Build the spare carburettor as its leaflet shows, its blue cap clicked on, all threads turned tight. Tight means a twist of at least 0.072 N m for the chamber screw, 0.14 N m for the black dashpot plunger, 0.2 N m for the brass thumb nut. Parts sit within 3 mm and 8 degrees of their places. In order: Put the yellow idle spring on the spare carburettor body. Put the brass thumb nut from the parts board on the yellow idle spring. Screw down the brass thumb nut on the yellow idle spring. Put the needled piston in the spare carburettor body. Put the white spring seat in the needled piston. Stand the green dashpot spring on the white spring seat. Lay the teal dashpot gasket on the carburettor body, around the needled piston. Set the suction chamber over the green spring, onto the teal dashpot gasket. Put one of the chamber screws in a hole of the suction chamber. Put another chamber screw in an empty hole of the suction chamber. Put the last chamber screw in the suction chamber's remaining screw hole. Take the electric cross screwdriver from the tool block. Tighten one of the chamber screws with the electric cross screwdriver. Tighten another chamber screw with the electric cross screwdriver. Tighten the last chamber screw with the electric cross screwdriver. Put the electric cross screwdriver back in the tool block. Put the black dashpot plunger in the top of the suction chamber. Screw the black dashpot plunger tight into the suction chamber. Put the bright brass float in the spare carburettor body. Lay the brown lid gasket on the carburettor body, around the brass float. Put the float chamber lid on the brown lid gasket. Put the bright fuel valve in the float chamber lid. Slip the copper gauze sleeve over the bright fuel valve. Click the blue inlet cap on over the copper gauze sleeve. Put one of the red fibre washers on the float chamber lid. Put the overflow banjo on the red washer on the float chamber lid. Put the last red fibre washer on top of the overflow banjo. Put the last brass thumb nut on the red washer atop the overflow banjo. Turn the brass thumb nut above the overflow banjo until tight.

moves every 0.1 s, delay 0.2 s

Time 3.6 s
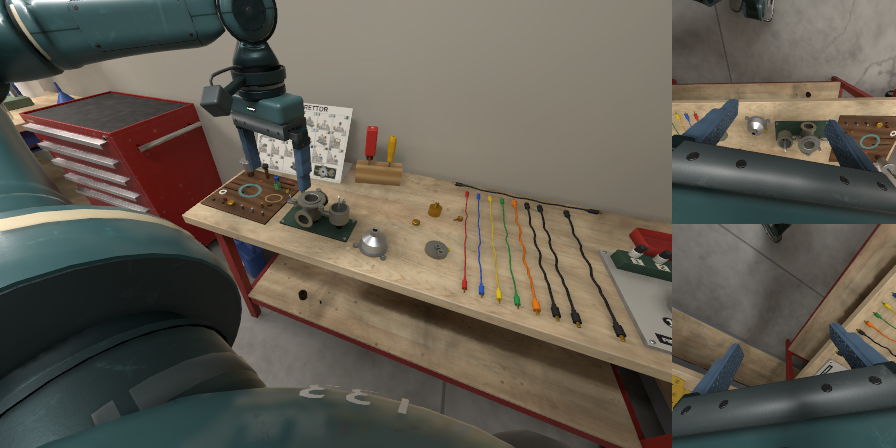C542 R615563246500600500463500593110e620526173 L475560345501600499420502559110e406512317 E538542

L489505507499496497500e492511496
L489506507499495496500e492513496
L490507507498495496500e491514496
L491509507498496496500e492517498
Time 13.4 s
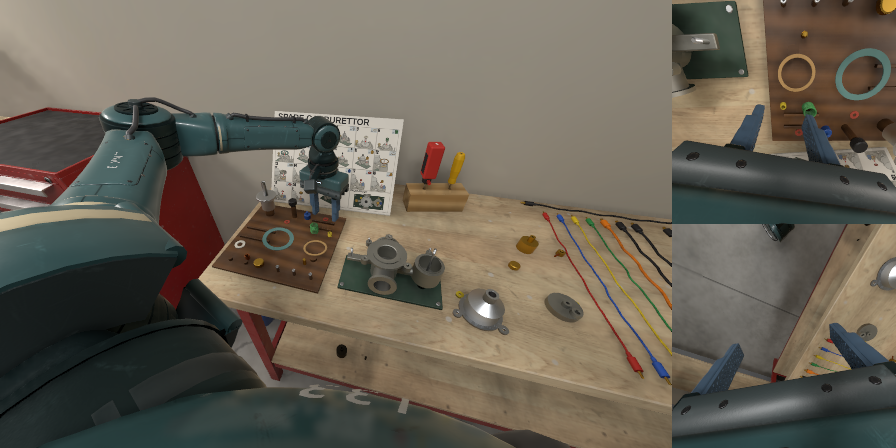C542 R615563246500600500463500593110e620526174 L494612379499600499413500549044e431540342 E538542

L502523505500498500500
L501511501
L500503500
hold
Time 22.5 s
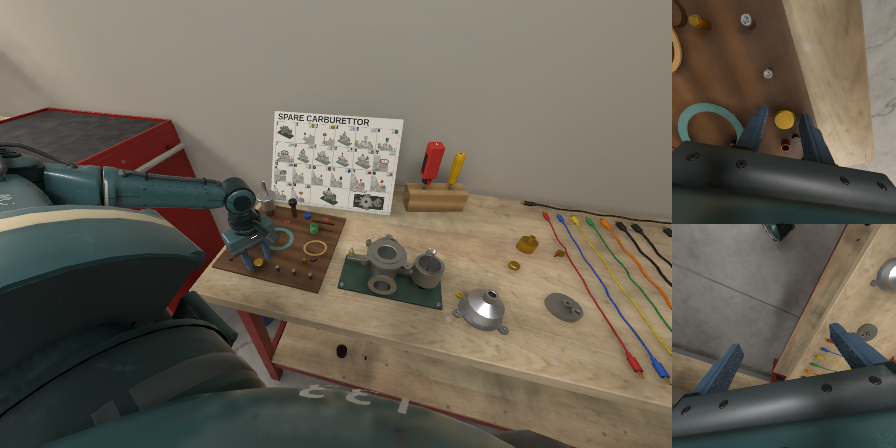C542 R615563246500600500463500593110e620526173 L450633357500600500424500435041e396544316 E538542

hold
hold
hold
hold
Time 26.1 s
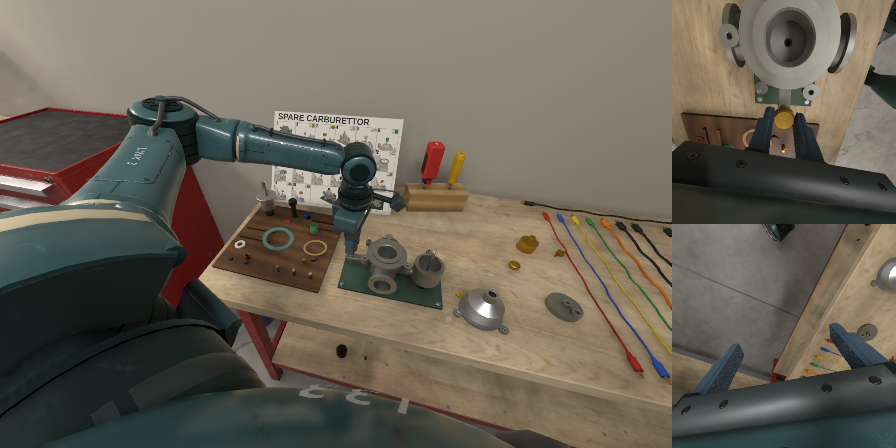C542 R615563246500600500463500593110e620526174 L510612352499600500459500409024e438539344 E538542

L500501500500504500500
L500501500500522500500
L500501500500541500500
L500501500500551500500e500500500
L500501500500553500500
L500501500500554500500
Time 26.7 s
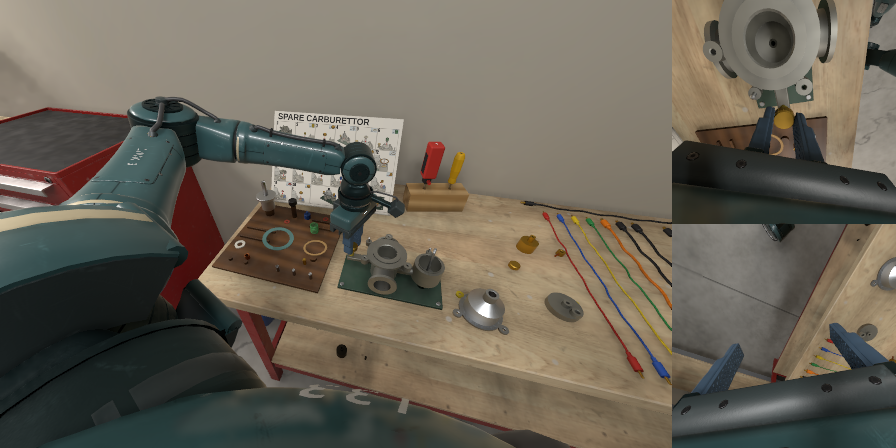C542 R615563246500600500463500593110e620526174 L510612352499600500433499426024e438540344 E538542

L500501500500553500500e501497500
L500501500500553500500
L500501500500553500500
L500501500500553500500
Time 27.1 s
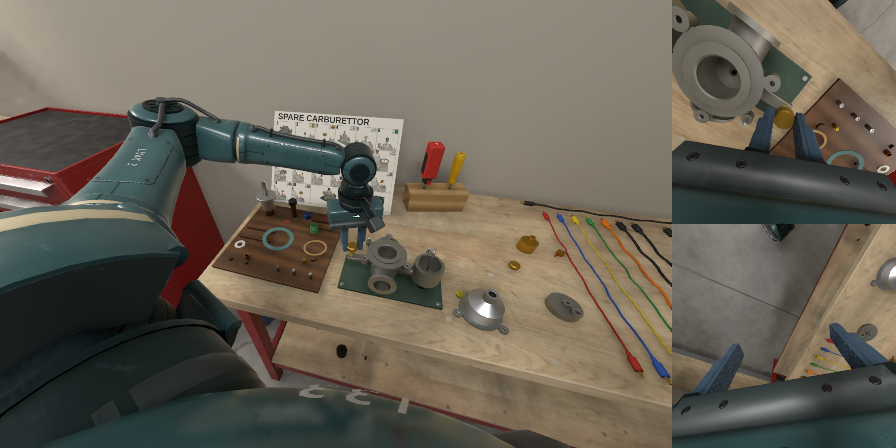C542 R615563246500600500463500593110e621526174 L510612352499600500400499496024e438539344 E538542

L500501500500553500500e500499500
L500501500500553500500
L500501500500553500500
L500501500500553500500e501498500
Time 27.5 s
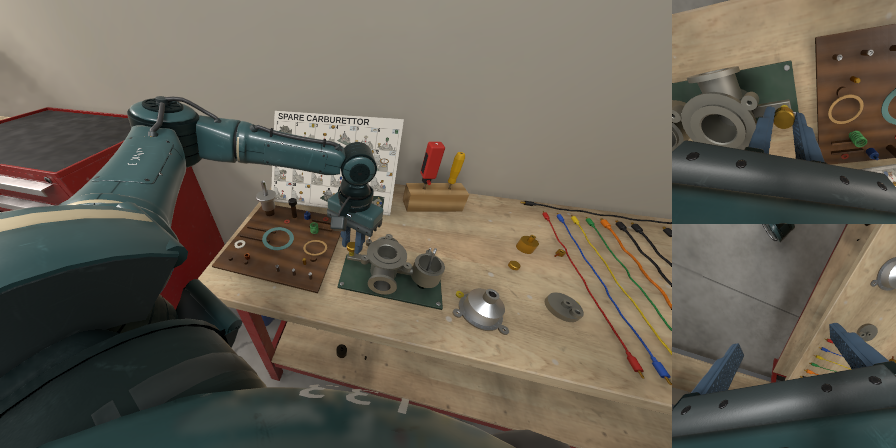C542 R615563246500600500463500593110e620526174 L510612352499600500428499569024e438539344 E538542

L500501500500553500500
L500501500500553500500
L500501500500553500500
L500501500500553500500e500499500
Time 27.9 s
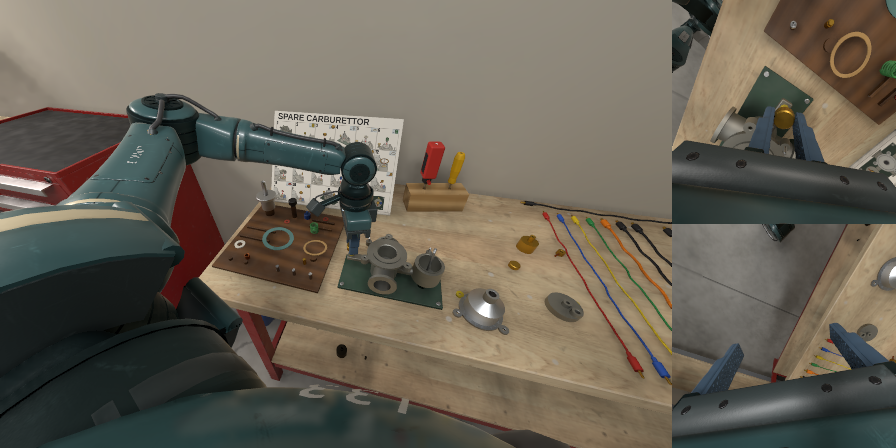C542 R615563246500600500463500593110e620526174 L510612352499600500499500600024e438539344 E538542

L500501500500553500500
L500501500500553500500
L500501500500553500500
L500501500500553500500e501498500
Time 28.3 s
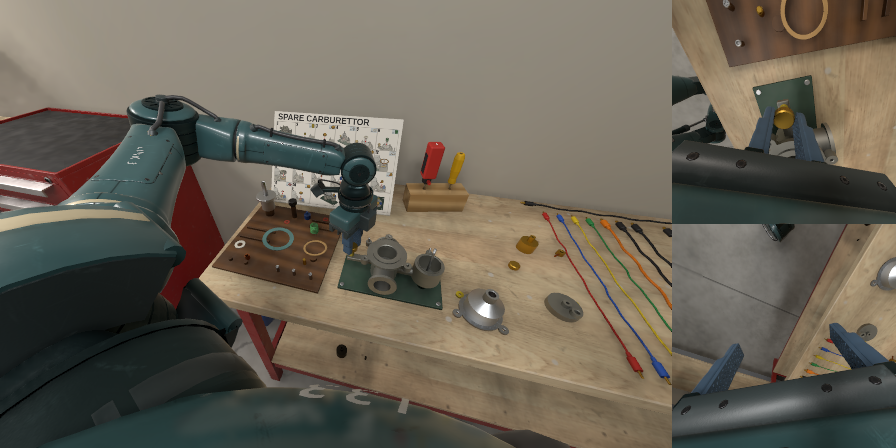C542 R615563246500600500463500593110e620526174 L510612352499600500571501571024e438539344 E538542

L500501500500553500500
L500501500500552500500
L500501500500553500500
L500501500500553500500e500500500
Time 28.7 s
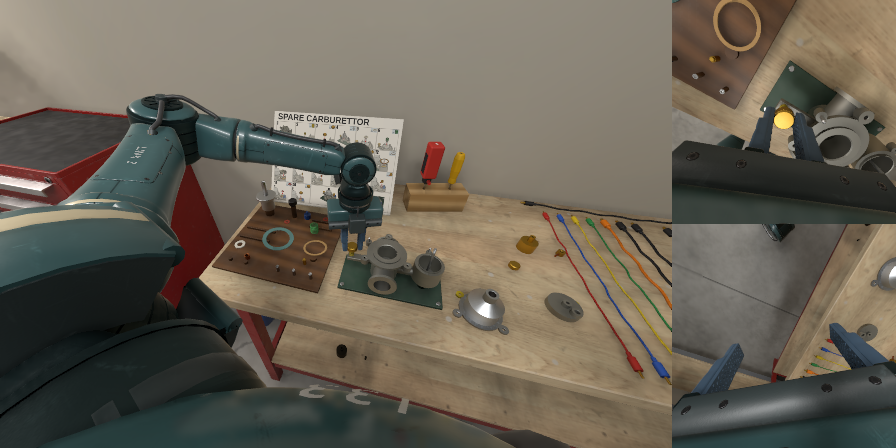C542 R615563246500600500463500593110e620526174 L510612352499600500600501499024e438539344 E538542

L500501500500553500500
L500501500500553500500
L500501500500549500510e501498500
L500501500500531500507
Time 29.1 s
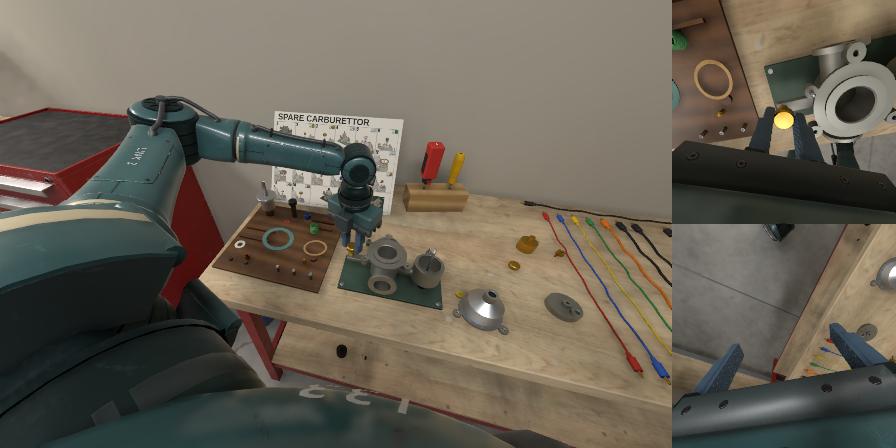C542 R615563246500600500463500593110e620526174 L510612352499600500569501428024e438539344 E538542

L500500500500511500500
hold
L500500500500500500500
hold
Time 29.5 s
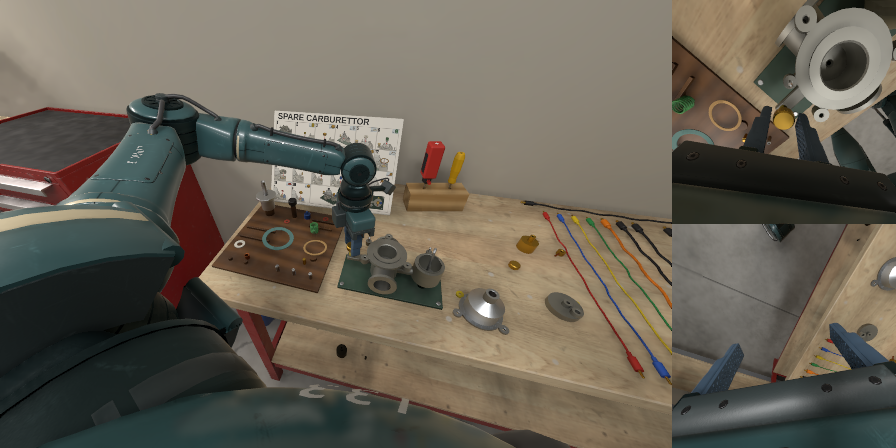C542 R615562246500600500463500593110e620526174 L510612352499600500528500404031e438538344 E538542

hold
L500499500500477500500
L500499500500454500500
L500500500500446500500
L500501500500445500500e500499500
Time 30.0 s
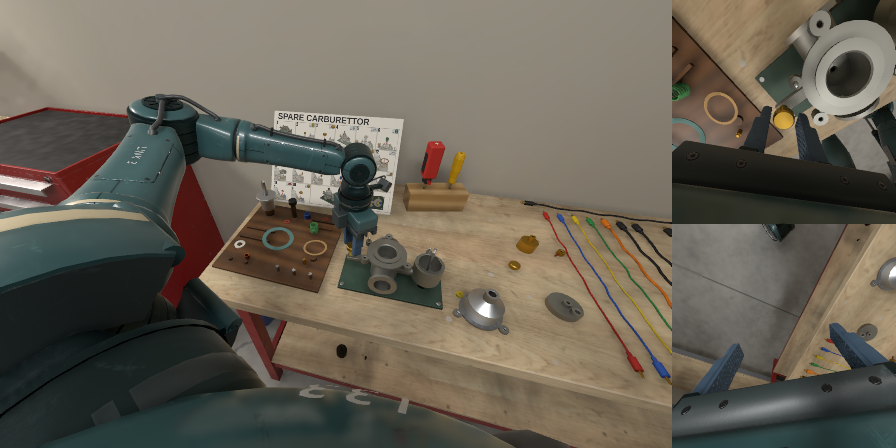C542 R615562246500600500463500593110e620526174 L510612352499600500550500413031e438539344 E538542

L500500500500445500500
L500500500500445500500
L499501500500445500500e501499500
L500500500500445500500
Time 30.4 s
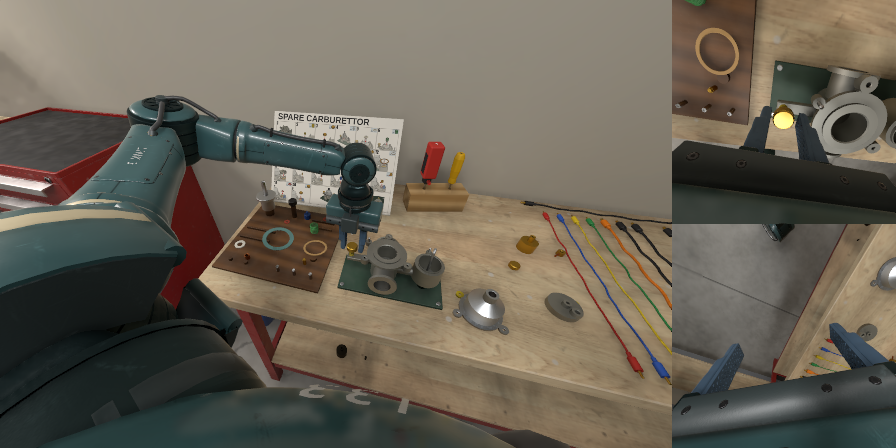C542 R615563246500600500463500593110e620526174 L510612352499600500597501478031e438539344 E538542

L501499500500445500500
L500500500500445500500
L499500500500445500500e501498500
L500500500500445500500
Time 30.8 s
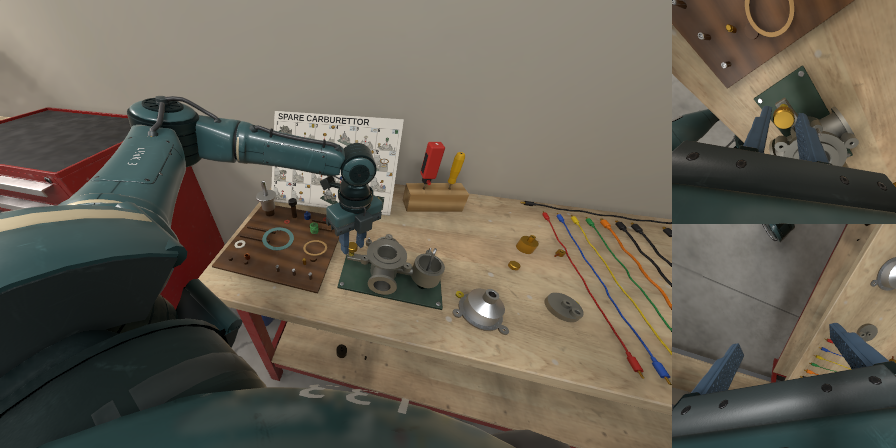C542 R615563246500600500463500593110e620526174 L510612352499600500582501557031e438539344 E538542

L500500500500445500500
L500501500499445500500
L500500500499445500500e501498500
L500499500500445500500
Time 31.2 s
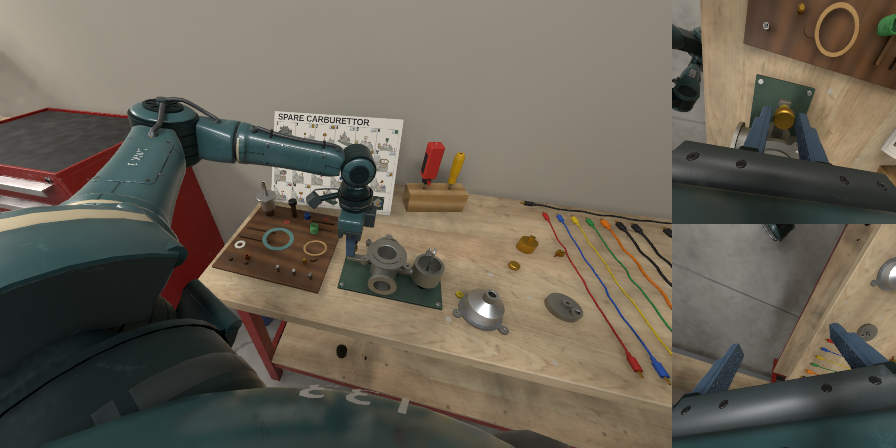C542 R615563246500600500463500593110e620526174 L510613352499600500514500599031e438540344 E538542

L500499500500445500500
L500500500500445500500
L500501500500445500500e500499500
L500500500500446500500
